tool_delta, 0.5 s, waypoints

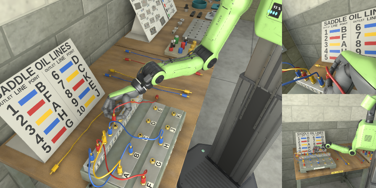R -82 578 522, -18 68 -71, -97 0 24, 2, tips 17 34 107, 18 58 109, 7 45 62, -10 43 55. Base. Camera 706, 2 65 76, 100 -3 0

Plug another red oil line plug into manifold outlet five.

R499500499500500501498t502510495i502489494m500500500r500499501 B500500500
